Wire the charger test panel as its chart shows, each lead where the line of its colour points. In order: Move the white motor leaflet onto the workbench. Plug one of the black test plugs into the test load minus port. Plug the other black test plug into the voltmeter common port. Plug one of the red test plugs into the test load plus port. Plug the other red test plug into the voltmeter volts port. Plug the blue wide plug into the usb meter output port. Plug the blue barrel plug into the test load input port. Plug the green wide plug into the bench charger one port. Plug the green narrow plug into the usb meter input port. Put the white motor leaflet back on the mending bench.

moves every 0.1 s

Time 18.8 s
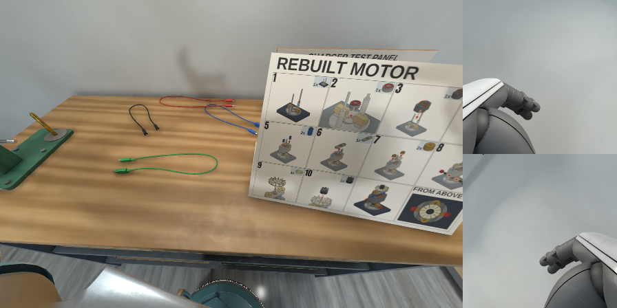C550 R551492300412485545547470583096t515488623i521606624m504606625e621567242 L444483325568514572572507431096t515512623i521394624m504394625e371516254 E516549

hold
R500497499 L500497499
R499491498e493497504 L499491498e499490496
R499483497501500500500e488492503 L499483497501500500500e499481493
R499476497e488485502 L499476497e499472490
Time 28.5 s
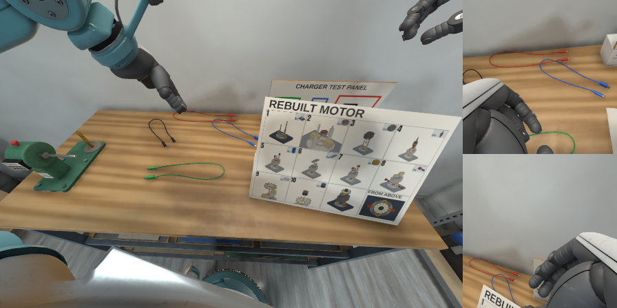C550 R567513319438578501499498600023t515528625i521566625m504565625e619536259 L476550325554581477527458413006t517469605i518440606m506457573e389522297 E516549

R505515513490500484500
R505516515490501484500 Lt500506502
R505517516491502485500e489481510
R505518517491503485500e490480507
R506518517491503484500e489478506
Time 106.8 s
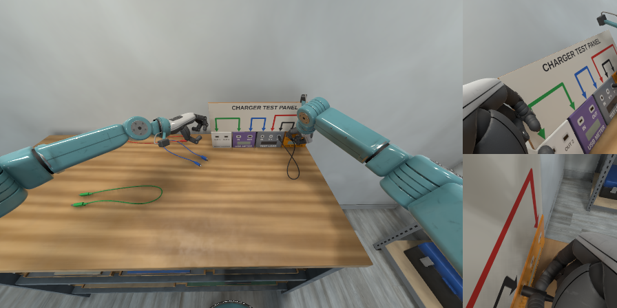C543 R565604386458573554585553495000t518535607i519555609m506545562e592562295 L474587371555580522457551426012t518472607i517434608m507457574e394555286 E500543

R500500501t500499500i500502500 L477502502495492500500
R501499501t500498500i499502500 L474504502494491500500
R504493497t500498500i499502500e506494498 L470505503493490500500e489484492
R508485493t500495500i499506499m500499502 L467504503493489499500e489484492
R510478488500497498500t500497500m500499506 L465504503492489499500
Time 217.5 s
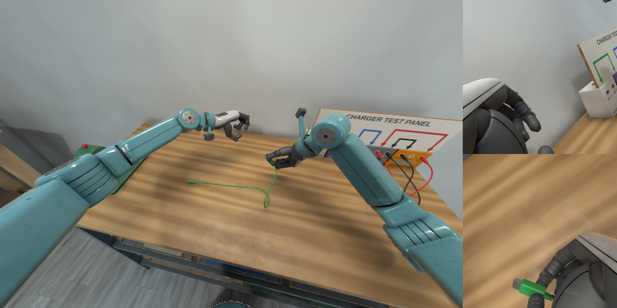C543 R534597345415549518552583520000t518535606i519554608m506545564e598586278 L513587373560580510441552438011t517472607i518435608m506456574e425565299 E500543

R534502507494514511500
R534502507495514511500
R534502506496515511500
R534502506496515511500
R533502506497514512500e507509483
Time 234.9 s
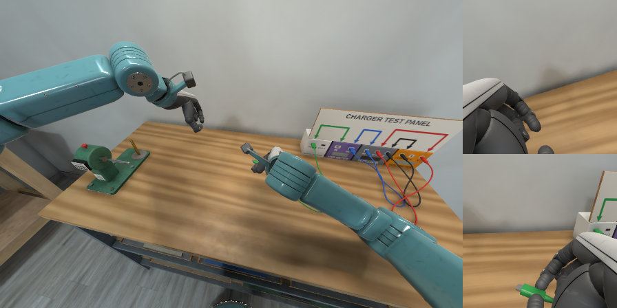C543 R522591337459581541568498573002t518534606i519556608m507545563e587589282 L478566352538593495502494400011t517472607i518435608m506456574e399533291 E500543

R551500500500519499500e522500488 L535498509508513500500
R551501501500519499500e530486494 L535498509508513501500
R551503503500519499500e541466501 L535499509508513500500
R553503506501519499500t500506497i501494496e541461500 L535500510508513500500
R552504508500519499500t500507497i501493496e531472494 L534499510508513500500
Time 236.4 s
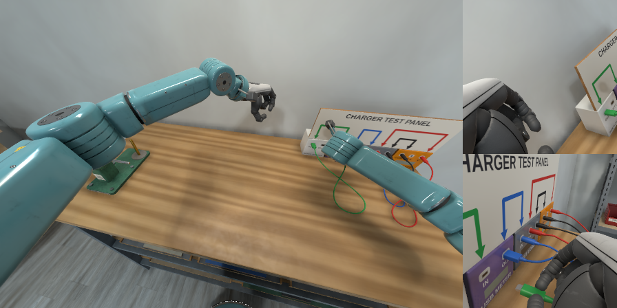C543 R604601354514581557598495484002t518534606i519556608m507545564e615572273 L531564367541591506440532427011t517472607i518435608m506456574e438540304 E500543

R513508522t500507497 L518500506504507498500
R506507521500501499500t500508496i501492496e491498512 L514500504503505498500
R503507519t501509496i502491495 L507500502502503499500
R501504513t501508496i502493496
R501502506t500505498i501495497
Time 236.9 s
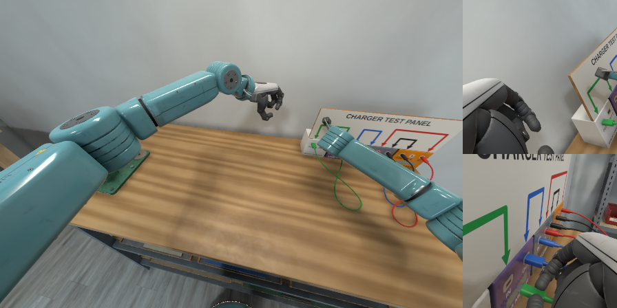C543 R607604363516581557598494481002t518534606i519556608m507545563e611572278 L536564369543590506435536433011t517472607i518435608m506456574e445542304 E500543

Rt500504498i500496497
hold
Ri501496498m500500501
hold
R500499501498500499500
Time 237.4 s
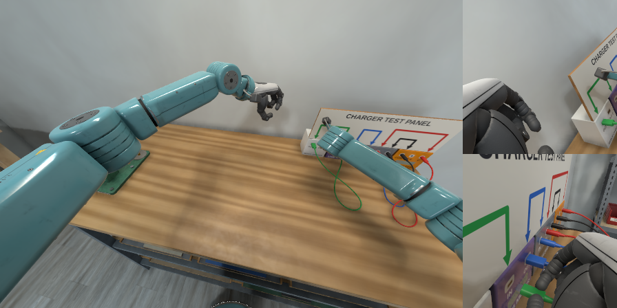C543 R608604364516581557598494482002t518534606i519556608m507545563e610572278 L536564369543590506436536433011t517472607i518435608m506456574e445542304 E500543

R500499503496499498500
R500499505495499498500
R501500505
R501500505
R501500504
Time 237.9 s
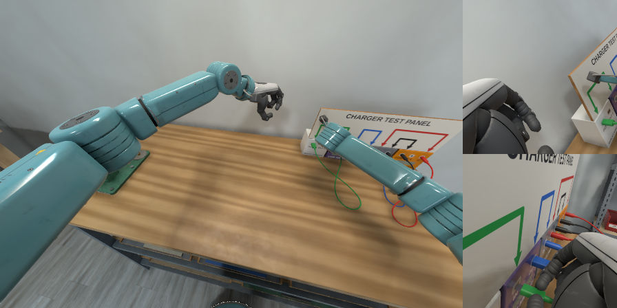C543 R608604366517583553598491483002t518534606i519556608m507545564e608571281 L536564369543590506436536433011t517472607i518435608m506456574e445542304 E500543

R501500503
hold
hold
R500500500t501506498i501494497
R501500498t501507497i501493496m500500499
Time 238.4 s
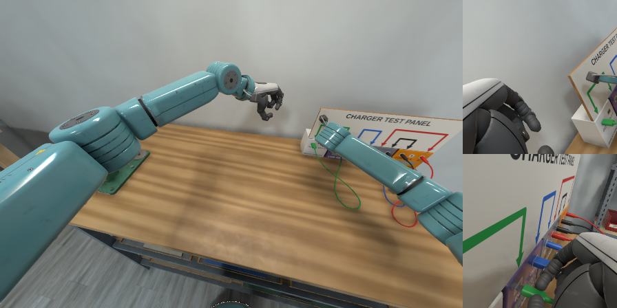C543 R608604366517583553598491483002t518534607i519556608m507545564e608571281 L536564369543590506436536433011t517472607i518435608m506456574e445542304 E500543

Rt501506497i501494496
R501501500t501504498i500496497
R500501502
R500500503m500500501
Ri501495498
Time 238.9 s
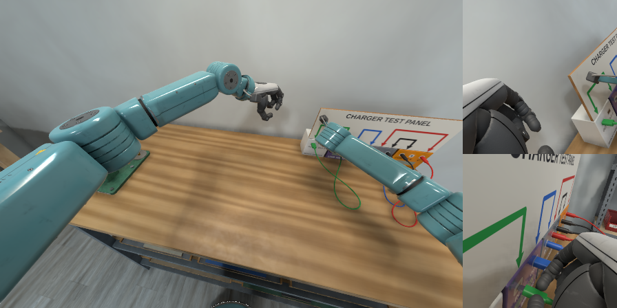C543 R608604366517583553598491483002t518534606i518557608m507545563e608571281 L536564369543590506436536433011t517472607i518435608m506456574e445542304 E500543

Rt501505497i501494497
Rt501504498i501495498m500500499
hold
Rm500499500
hold
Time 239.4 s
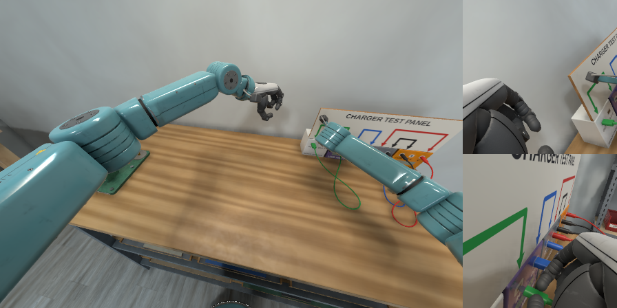C543 R608604367517583553598491483002t518534606i519557608m507545563e608571281 L536564369543590506436536433011t517472607i518435608m506456574e445542304 E500543

R500500499t501505498i501494497
R500500498t501506497i501493496
R499499498i501494497m500501499
R499499498t500504498i501496497m500501500
hold
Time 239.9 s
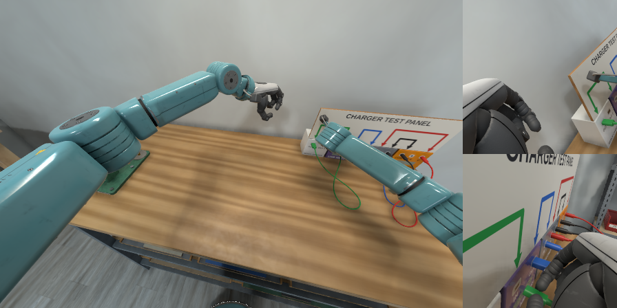C543 R608603366517583553598491483002t518534607i518557608m507545563e608571281 L536564369543590506436536433011t517472607i518435608m506456574e445542304 E500543

hold
hold
R499500500499500498500 L501503500504500499500
R499500500498500496500 L501506502509500499500
R499499500496500492500 L501508503513501499500
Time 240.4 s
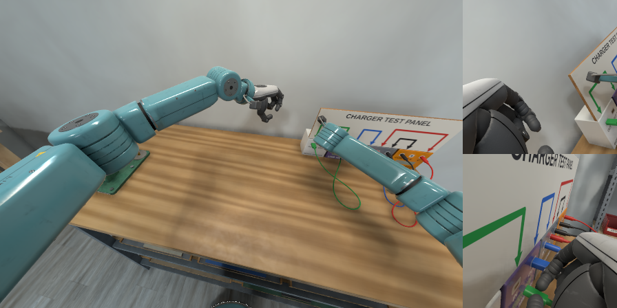C543 R608603366521583551598486483002t518534607i519557608m507545563e608571281 L537565369544589514436542436011t517472607i518435608m506456574e443543304 E500543

R499499500495500490500 L502509503515501498500
R498500500495501489500 L502511503516502498500e490510499
R499500500495501488500 L502511503517502498500
R499500500495500490500 L503512503518503499500
R500500500497500494500 L503513503518503500500
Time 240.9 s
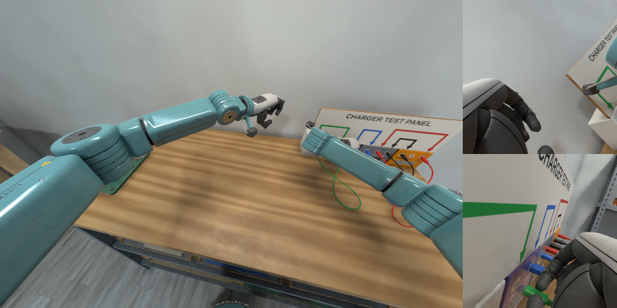C543 R608603365537582543593466485002t518534607i519557608m507545563e603571285 L538571372547579538435561455011t517472607i518435608m506456574e439550304 E500543

R500500500499500497500 L503513504518504500500
L503513504518505500500
L502513504517505501500
L502513505517505502500
L503513505517506502500
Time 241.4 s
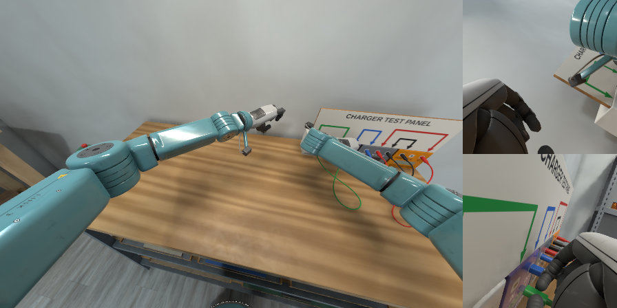C543 R608603365538582543592465485002t518534606i519557608m507545563e602571286 L540577375550565557430570483011t517472607i518435608m506456574e440558302 E500543

L503513505517506502500
L502511504515506502500
L502511504512506503500
L501508504510505503500
L501506503508504502500
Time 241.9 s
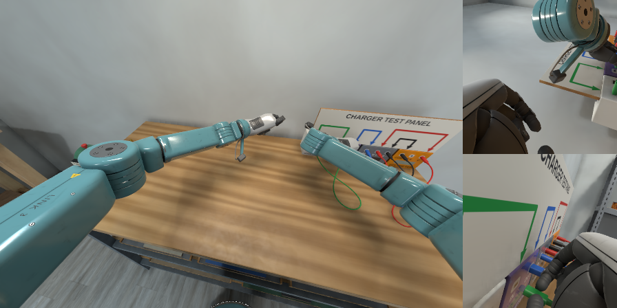C543 R608603365538582543592465485002t518534606i519557608m507545563e602571285 L541582377554552566427568507011t517472607i518435608m506456574e444558302 E500543

L501504502505503501500
hold
hold
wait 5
R500500501
R501500502
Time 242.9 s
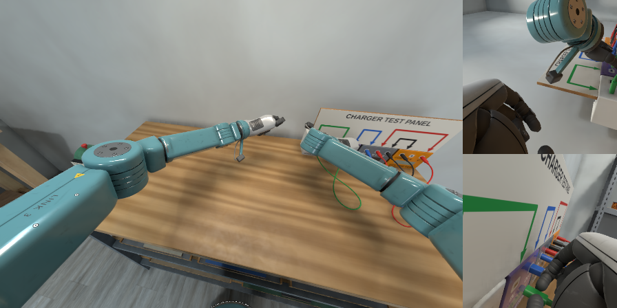C543 R608603365538582543592465485002t518534606i519557608m507545563e602571286 L541583378555550566427567510011t517472607i518435608m506456574e446558302 E500543

R501500502
R501500502
L501500499
hold
L500500500
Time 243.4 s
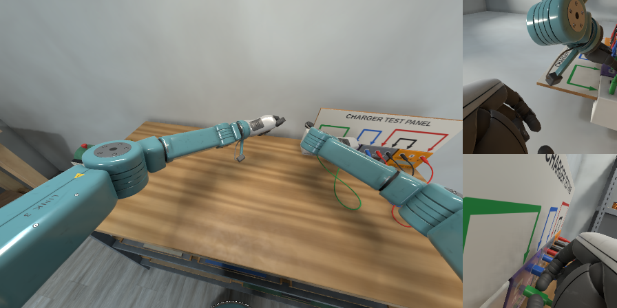C543 R609603366538582543592465485002t518534607i519557608m507545563e602571286 L541583378555550566427567510011t517472607i518435608m506456574e446558302 E500543

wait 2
R501501501
R501501502
R500500503
R500499504
Rt500505498i501495498
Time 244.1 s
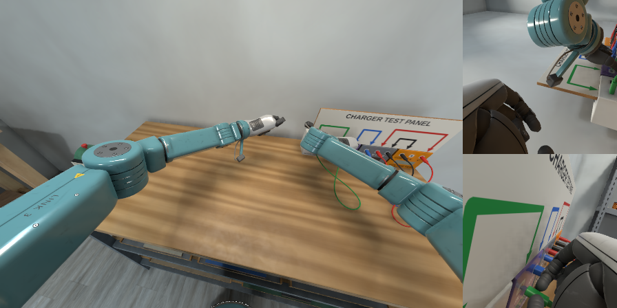C543 R609603367538582543592465485002t518534606i519557608m507545563e601571286 L541583378555550566427567510011t517472607i518435608m506456574e446558303 E500543

Rt501506497i501494497
Rt501505498i501495498
Rt500504498i500496498
Rt499501502i499500502m499498511
Rt499502502
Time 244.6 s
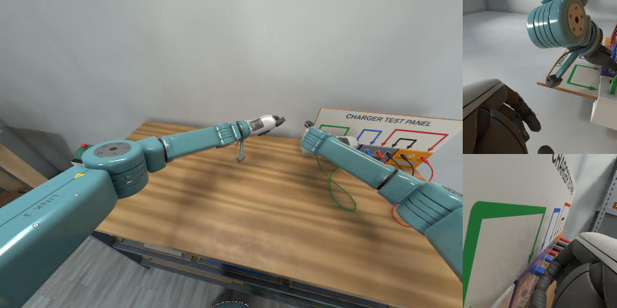C543 R609603367538582543592465485000t518539605i519551606m507544566e601571287 L541583378555550566427567510011t517472607i518435608m506456574e446558302 E500543

R500499498t500496502i499508502 L499500499499499500500
R497495491t500490502i498513501m500500502 L496500497497495499500
R494491483t500489500i499512500m500501501 L493499494496492498500
R490486477499497500500i499507500e517495489 L490497490494489497500
R487484476499492500500 L486496488492486497500
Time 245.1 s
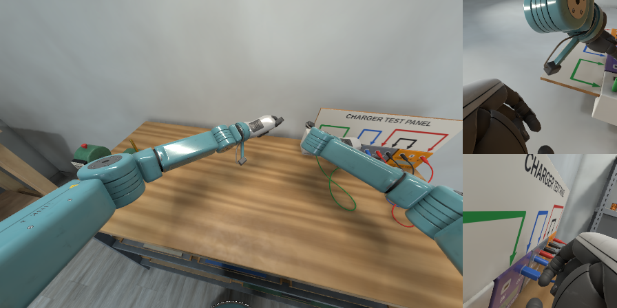C543 R607601362538582543592465485009t517530607i518564608m506544574e605571284 L539582376551553568427569501011t517472607i518435608m506456574e440568299 E500543

R487485482498488500500 L482496490492484497500
R488488490498486500500 L479496492492483496500
R488489495498485500500 L480496493491483495500
R488489496498484500500 L481496492491483495500
R488489495498484500500 L482496491491483495500e518523476
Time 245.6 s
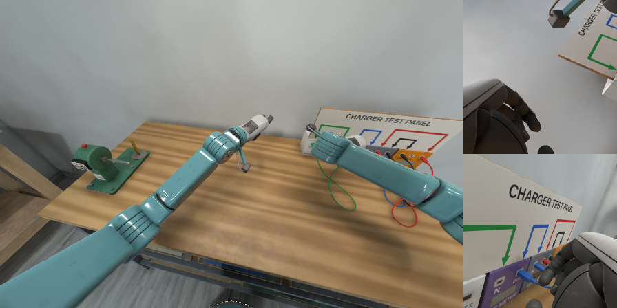C543 R599593355526583549593464512011t518528606i517565608m506544574e614567277 L528581370533562571438571467011t517472607i518435608m506456574e447593283 E500543

R488489495498484500500 L483497491491484494500e513516482
R488489496498484500500 L483497491492484494500e510511486
R488489497498484499500 L483497492491484494500e508508489
R486490497498484499500 L483497492491484494500e507505492
R484491497499484500500 L483498492491485494500e505503495
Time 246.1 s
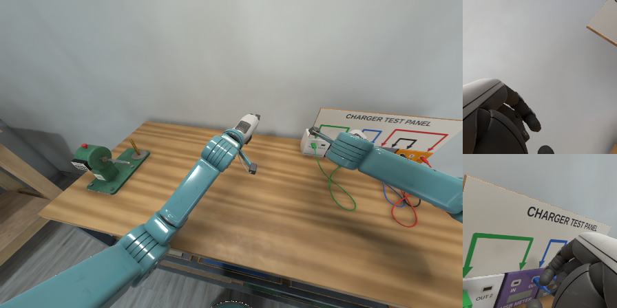C543 R592587353512585551585464540011t518528606i517565608m506544574e620563272 L518580365520571568460569440011t517472607i518435608m506456574e452599276 E500543

R483491498499484500500 L483498493492485493500e503501497
R482492498499484499500 L482499493492485492500e501500499
R479494499498484499500 L482500494491485492500e500499501
R477495501498484499500 L482500495491486492500e500498503
R475496502499483499500 L482499495491486492500e499497505
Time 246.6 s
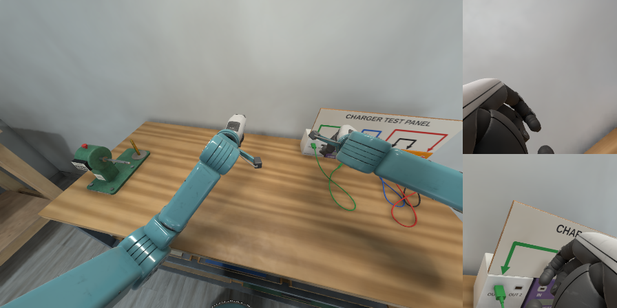C543 R581584353498586551569464563011t518528606i517565608m506544574e623560269 L508580362513579560489562422011t517472607i518435608m506456574e452599276 E500543

R474496502499483499500 L481500495492486492500e498496506
R472497502499484499500 L481500496492486492500e497495506
R470498504499484499500 L481501497492486491500e496495507
R468500505499484499500 L482502498492486490500e496495507
R467500506499484498500 L482502499492486490500e495495507
